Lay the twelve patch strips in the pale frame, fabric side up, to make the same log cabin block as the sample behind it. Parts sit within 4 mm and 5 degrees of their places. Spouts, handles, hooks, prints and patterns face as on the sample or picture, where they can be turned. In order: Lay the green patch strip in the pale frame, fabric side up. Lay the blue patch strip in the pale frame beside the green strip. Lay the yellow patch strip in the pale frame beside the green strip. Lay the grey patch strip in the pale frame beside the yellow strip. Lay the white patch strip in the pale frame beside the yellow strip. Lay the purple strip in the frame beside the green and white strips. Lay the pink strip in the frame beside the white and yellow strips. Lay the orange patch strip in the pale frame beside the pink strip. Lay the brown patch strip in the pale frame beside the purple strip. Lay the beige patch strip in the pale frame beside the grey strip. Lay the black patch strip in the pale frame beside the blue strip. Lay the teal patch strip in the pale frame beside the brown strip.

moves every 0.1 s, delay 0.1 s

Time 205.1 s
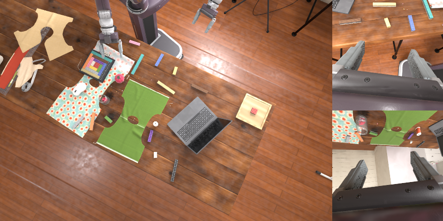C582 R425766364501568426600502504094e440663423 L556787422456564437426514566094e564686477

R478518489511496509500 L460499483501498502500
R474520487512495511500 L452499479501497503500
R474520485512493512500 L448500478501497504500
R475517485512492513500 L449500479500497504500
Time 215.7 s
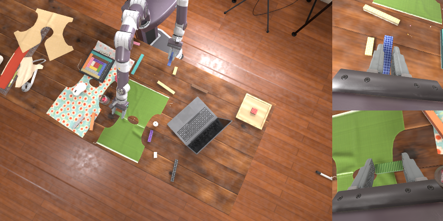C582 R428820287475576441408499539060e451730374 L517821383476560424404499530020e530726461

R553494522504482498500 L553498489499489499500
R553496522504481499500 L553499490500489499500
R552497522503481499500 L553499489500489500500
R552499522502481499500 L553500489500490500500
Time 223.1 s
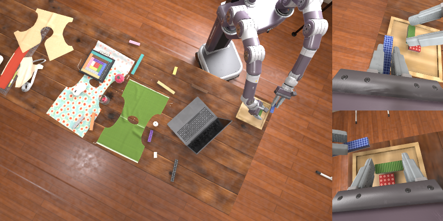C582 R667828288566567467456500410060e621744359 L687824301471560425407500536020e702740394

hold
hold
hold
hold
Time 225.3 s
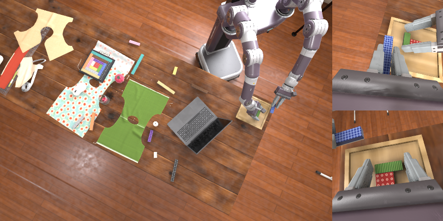C582 R667835289566567467455500411068e621748358 L687824301471560425407500536020e701741393

R478471513500503500500 L477506480500504500500
R466473520500505500500 L472506476499504500500
R458478525500507500500 L473505477499504500500
R455483527500508499500 L478504481499503500500
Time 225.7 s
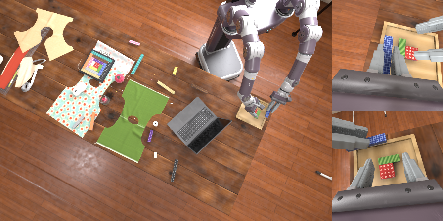C582 R655824295564566462450499414062e614733365 L676827291467561428409500542020e696750387

R455487527500508499500 L486502487499502500500
R455490527500508500500 L492500492
R454493528500509500500 L496499497
R454494528500510500500
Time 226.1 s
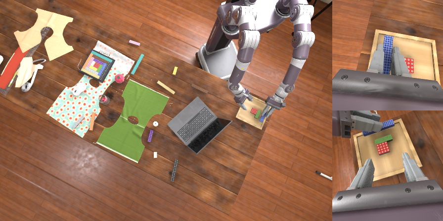C582 R635819306560565453439499421062e603724374 L670828286465560428410500544020e694755385

R454496528500510500500
R454497528500511500500
R453498527500512500500 L501499502
R452499528500513500500
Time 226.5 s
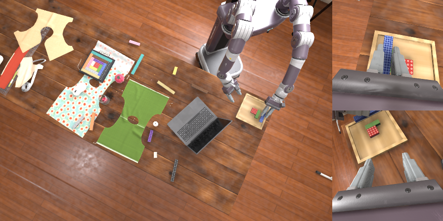C582 R615817318552565444427499432062e593719383 L670828286465560428410500544020e694755385

R452499528500513500500
R452499528500514500500
R453499528500515500500
R453500527500515500500
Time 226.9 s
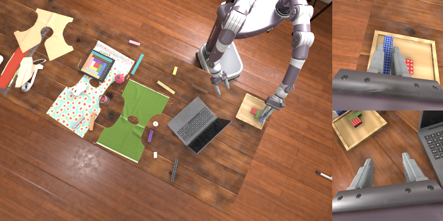C582 R594817330540564434415500448062e584717392 L670828286465560428410500544020e694755385

R452500527500516500500
R452500528500517500500
R452501528500517500500e480499520
R452501528500517500500e480500520
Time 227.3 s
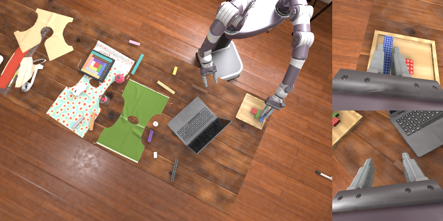C582 R573818341524563426405500470062e575716401 L670828286465560428410500544020e694755385

R450502529500517501500e481501521
R450503529500518501500e483503521
R450503529500518500500e483505520
R450504529500517500500e483506520
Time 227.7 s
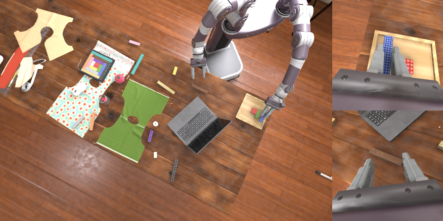C582 R552819354504563422400500495062e567718411 L670828286465560428410500544020e694755385

R450506529500517501500e483508518
R452507529500517501500e483510516
R456508527500515501500
R461509523500512501500
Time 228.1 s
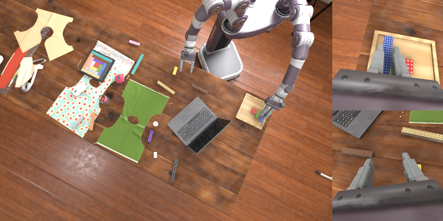C582 R531822366486562423402500518062e560721418 L670828286465560428410500544020e694755385

R471509517500509501500
R482507512500506500500
R491503507500504500500
hold
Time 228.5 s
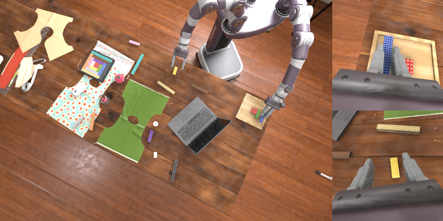C582 R520825372477562425404500529062e556725421 L670828286465560428410500544020e694755385

hold
hold
L500506500
R500501501500500500473 L500513498
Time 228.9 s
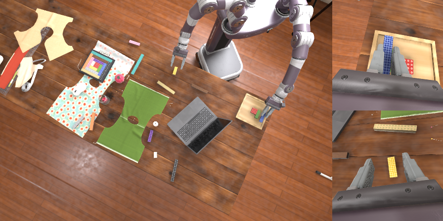C582 R520825372476562425405500530062e556725421 L670828286465560428410500544020e694756385

R498508499 L501514499
R496516497 L501510500
R495521496 L498506502
R497522496 L495501504
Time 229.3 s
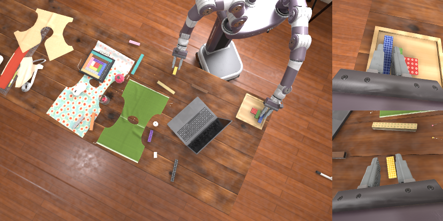C582 R519829371477562425405500530035e554728420 L670834285465560428410500544020e694761384

R499518497 L497499504
R500511498 L499500502
R500504500
L501499501
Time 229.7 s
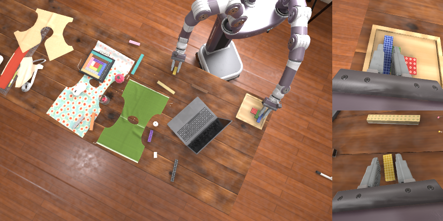C582 R518838369477562425405500530035e550736418 L669835286465560428410500544020e694761385

R501499501
R501499501500500500465 L501499502500500500510
L501499502500500500508
hold
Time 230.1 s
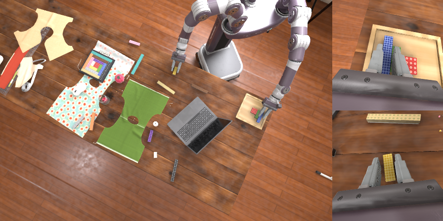C582 R518838369477562425405500530020e550736418 L669835286465560428410500544030e694761385

L500499501
hold
hold
hold
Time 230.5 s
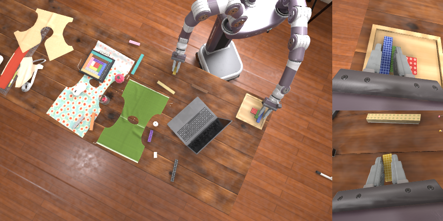C582 R518838369477562425405500530020e550736418 L669835286465560428410500544028e694761384

R503486499 L504486505
R508473496500498500500 L509474509500499500534
R522467489500493500500 L520470520500497500500
R535468481499488500500 L530474532500496500500
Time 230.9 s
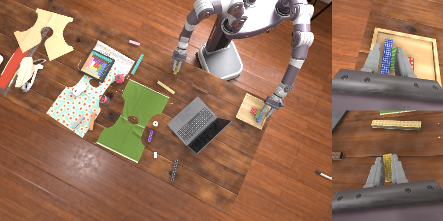C582 R520831367478563425404500528020e553731418 L671828288466560428410500543049e694755386

R543474476499486500500 L537479538500496500500
R547481474499484500500 L538486539501495500500
R549486473500483500500 L538491539501494500500
R549490472500482499500 L539493539501494500500
